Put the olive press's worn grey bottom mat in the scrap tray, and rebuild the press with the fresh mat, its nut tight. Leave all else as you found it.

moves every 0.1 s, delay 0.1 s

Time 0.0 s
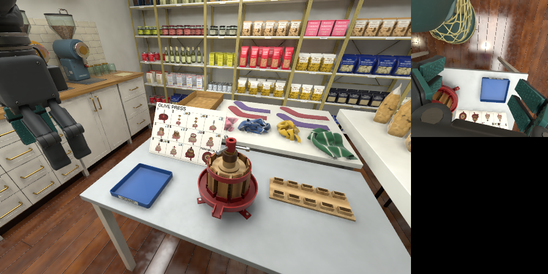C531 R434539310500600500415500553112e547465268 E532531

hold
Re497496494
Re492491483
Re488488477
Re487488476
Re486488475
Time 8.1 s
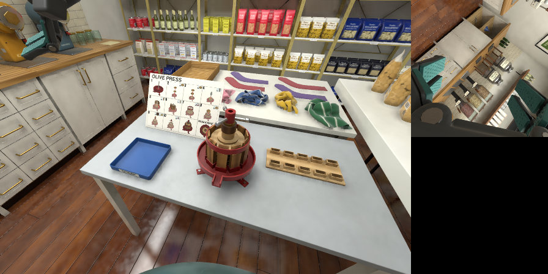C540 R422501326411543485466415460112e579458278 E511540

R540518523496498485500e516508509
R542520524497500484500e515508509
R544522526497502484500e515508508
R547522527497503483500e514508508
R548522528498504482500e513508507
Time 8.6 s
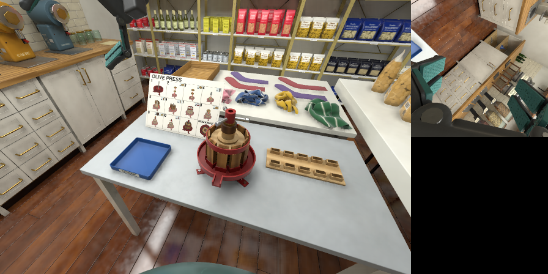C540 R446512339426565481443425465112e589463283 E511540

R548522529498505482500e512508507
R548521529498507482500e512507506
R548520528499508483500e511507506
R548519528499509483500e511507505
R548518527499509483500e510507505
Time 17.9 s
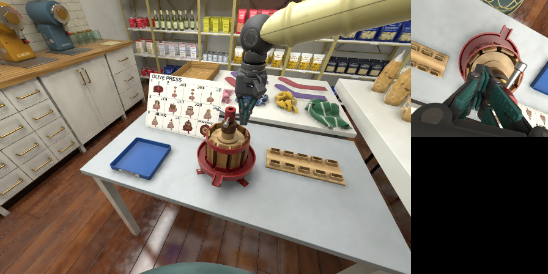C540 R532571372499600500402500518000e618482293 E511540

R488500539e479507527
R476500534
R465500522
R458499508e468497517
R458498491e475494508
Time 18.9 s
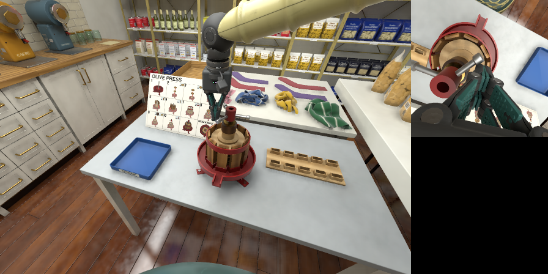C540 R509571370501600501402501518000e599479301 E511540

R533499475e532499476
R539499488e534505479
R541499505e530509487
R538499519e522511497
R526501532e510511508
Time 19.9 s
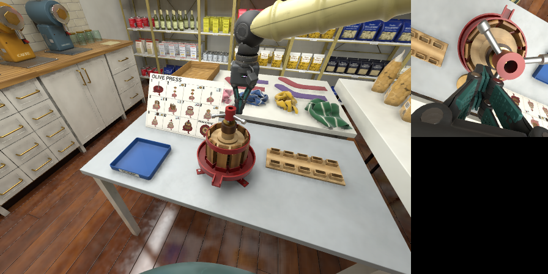C540 R526570384500600499402500518000e608484302 E511540

R458499499e471495512
R460499485e477491504
R470498471e488488493
R482498462e499487485
R498498459e511488479
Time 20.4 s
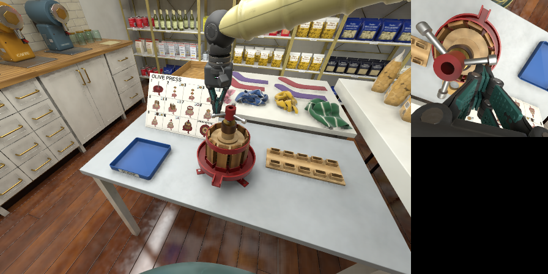C540 R508570375501600500402501518000e598479303 E511540

R514499461e522490475
R527499469e530496475
R535499480e534501477
R536500493e530505483
R531500501e523506489
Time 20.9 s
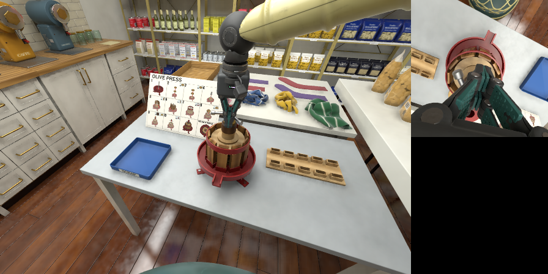C540 R522570361500600501402500518000e613478290 E511540

R521499506
R513500508
R507500506
R502500502
hold
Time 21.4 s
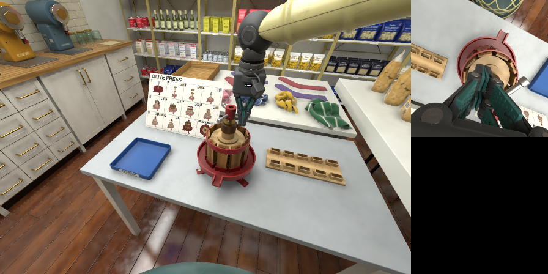C540 R529569364500600500402500518000e617479289 E511540

hold
R497499498
R495497496
R496490497
R498483499
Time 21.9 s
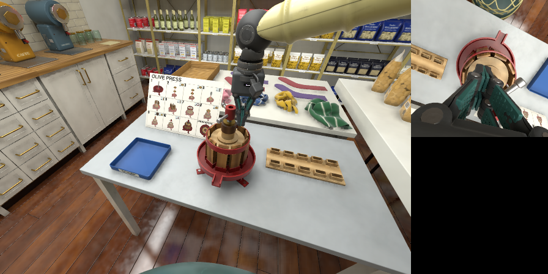C540 R528567363500600500402500518000e617478288 E511540

R499480500e501497495
R498482503500500500527e500499498
R493489511e492499506
R487495519500500500540e485500514
R485499523500500500535e483502518
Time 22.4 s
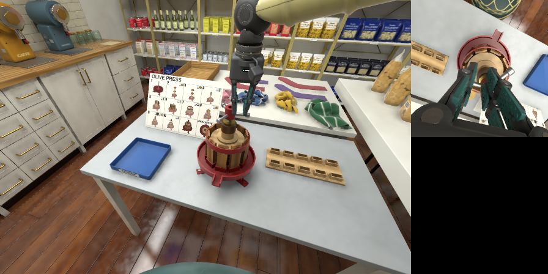C540 R525560367500600500402500518040e613477290 E511540

R486502521500500500515e484503517
R491509513e490504514
R496515506
R499511502
R500504500
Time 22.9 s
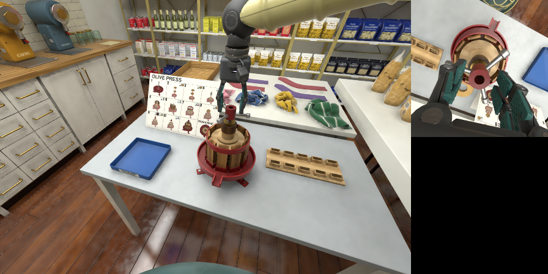C540 R520565374500600500402500518056e608479296 E511540

hold
hold
R500499500500500500460
R500499500500500500460
R500500500500500500460
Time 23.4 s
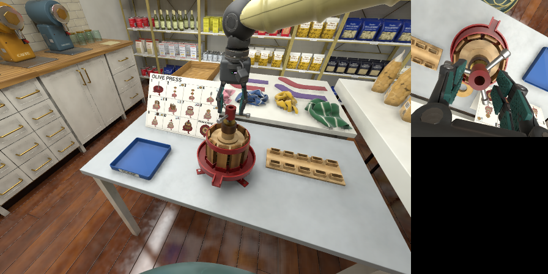C540 R521565374500600500402500518039e608479296 E511540

R499500500500500500460
R499500500
hold
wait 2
R499500500500477500500
R499500500500454500500e519523514
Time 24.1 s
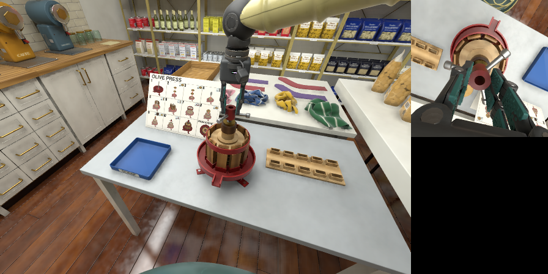C540 R521564374500600500400500504033e610481297 E511540

R500500500500447501500
R500500500500447501500e520528516
R500500500500447501500
R500500501500447501500e515527515
R500500501500447501500
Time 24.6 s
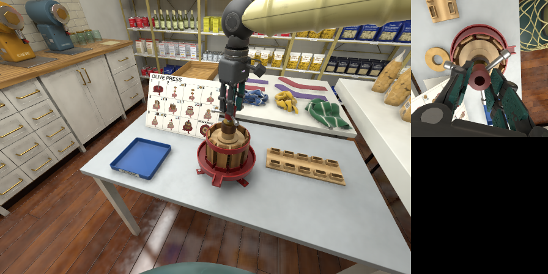C540 R521564373501600500445501417033e619495306 E511540

R500500501499447501500e513526514
R500500501499446501500
R500500501499446501500e510526513
R500500502499447501500
R501499502499447501500e508525513
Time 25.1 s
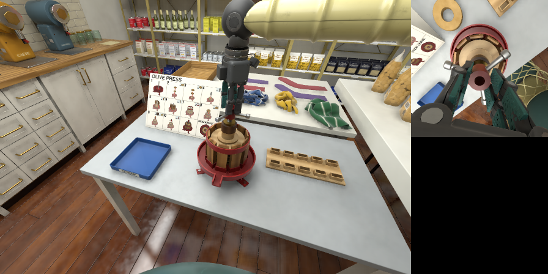C540 R520564373500600500542500409033e624507312 E511540

R500500501500446501500
R500500501501450500500e505520510
R500497501501469500500
R500495502500489500500
hold
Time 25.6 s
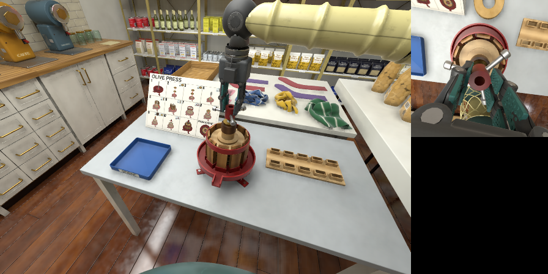C540 R521564373500600499590500457033e627516317 E511540

hold
hold
R500485499
R502475500
R515482505e507499493
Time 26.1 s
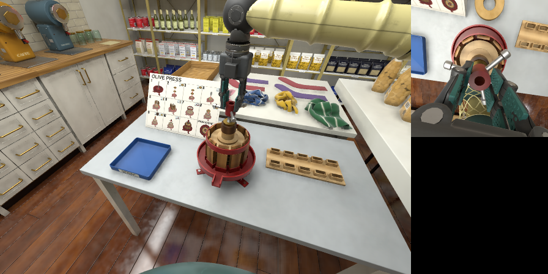C540 R521558374500600500590500457032e626513315 E511540

R529501512e517511493
R540517516e524518492
R542525516
R540527515
R540527516e522521491
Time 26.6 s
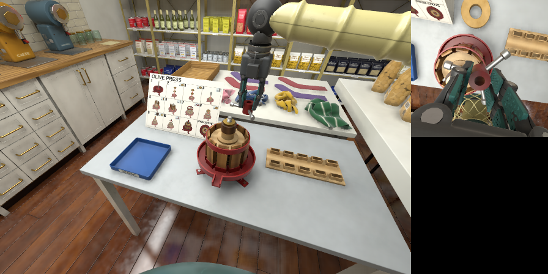C540 R541567382500600500590500457033e638522311 E511540

R541528516e522523491
R541529516
R541527516
R541527516e518519490
R541527516e516520491
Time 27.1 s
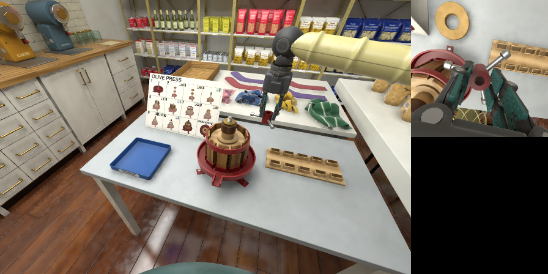C540 R564583391500600500590500457033e649534305 E511540

R541528516e515519491
R540527515e513517492
R540527516e512516492
R541527516e511516492
R541527516e509515494
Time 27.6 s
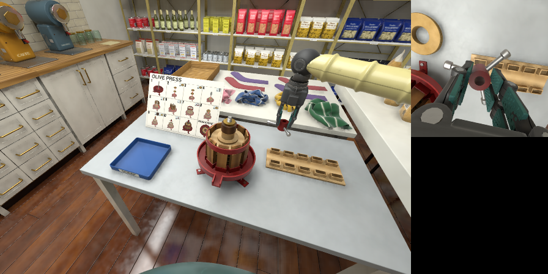C540 R588599400500600499590500457033e656544301 E511540

R541527516e508515495
R540527516e507516496
R540527516e505514498
R540527516e504514499
R541527516e503514500
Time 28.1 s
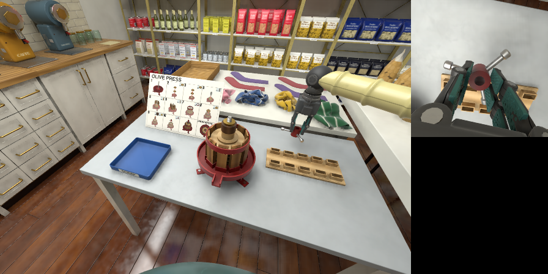C540 R611615410500600499590500457033e659552299 E511540

R539527516e502515501
R528526512
R516526507
R506520504
R500513501
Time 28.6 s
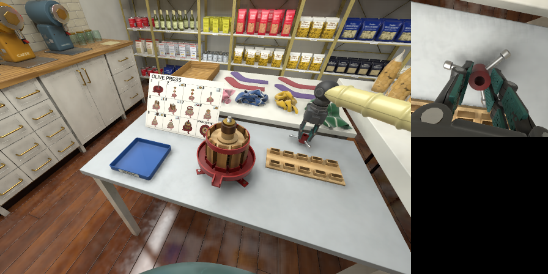C540 R625630415500600500590500457033e660559300 E511540

R498505500
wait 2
R500499500
hold
R499499500
hold
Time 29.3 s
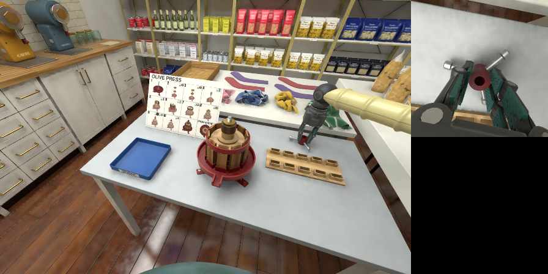C540 R625631415500600500590500457032e660559301 E511540

R499498500
hold
hold
hold
R500499500500500500518
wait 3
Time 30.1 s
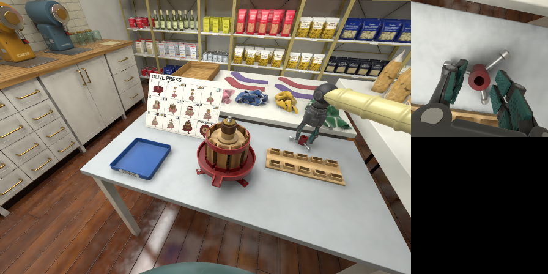C540 R625631416500600500590500457051e660559301 E511540

hold
R499500499
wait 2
R499497500
R498488501
R496476501
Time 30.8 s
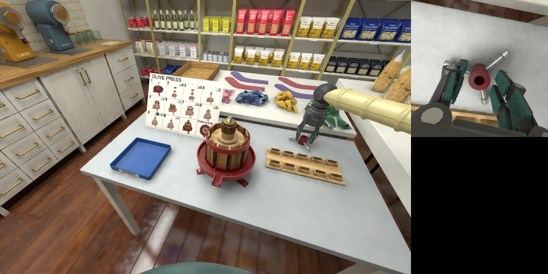C540 R625630415500600500590500457051e659558301 E511540

R496462500e499486498
R495454499500500500504e499484497
R485456494e498482498
R471462489500499500505e498483498
R461470485e497485500
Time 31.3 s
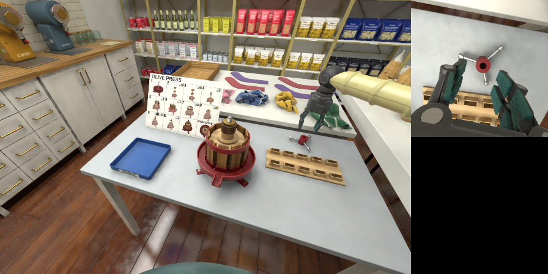C540 R619609414500600500590500457056e659549299 E511540

R457476483e497488500
R455479482
R455479482499500500504
R454479482e492487505
R453479482e492489506
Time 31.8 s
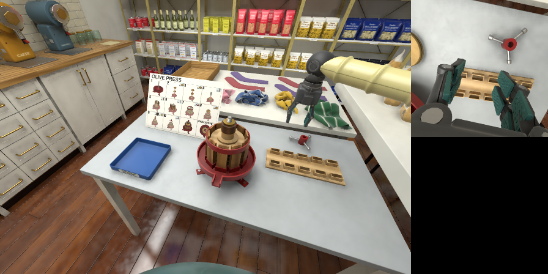C540 R596596404500600501591500458060e656542300 E511540

R454480482499499501500e490487507
R455479482499499501503e488484508
R454479483e487485509
R454479483500500500500e486486510
R455479482e485486510
